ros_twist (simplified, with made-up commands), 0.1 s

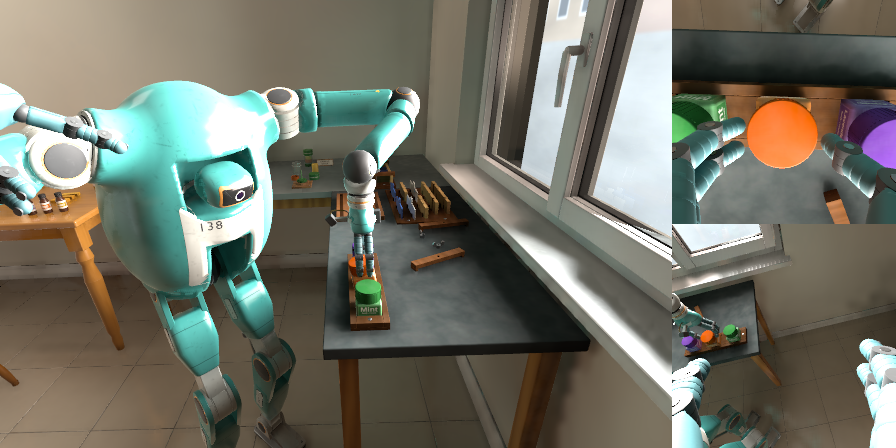R 319 -265 428, 57 52 -64, 59 -80 -12, 126, tips 0 -75 146, 12 74 147, -12 74 147. L 333 229 81, 2 1 -100, -68 73 -1, 66, tips 0 41 145, 12 -41 147, -12 -43 147. Base. Camera 828 -333 523, -66 63 -41, 71 70 -5

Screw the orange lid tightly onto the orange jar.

right_twist: {linear: {x: 0.000, y: 0.000, z: 0.000}, angular: {x: 0.00, y: 0.00, z: 0.00}}
right_gripper: {position: 0.126}
right_thumb: {thumb_x: 0.000, thumb_y: 0.000, thumb_z: 0.000}
right_index: {index_x: 0.000, index_y: 0.000, index_z: 0.000}
right_middle: {middle_x: 0.000, middle_y: 0.000, middle_z: 0.000}
left_twist: {linear: {x: -0.008, y: -0.012, z: -0.003}, angular: {x: 0.12, y: -0.26, z: 1.74}}
left_gripper: {position: 0.064}
left_thumb: {thumb_x: 0.000, thumb_y: 0.032, thumb_z: -0.001}
left_index: {index_x: 0.000, index_y: -0.021, index_z: 0.000}
left_middle: {middle_x: 0.000, middle_y: -0.014, middle_z: 0.000}
cmd_vel: {linear: {x: 0.000, y: 0.000}, angular: {z: 0.00}}
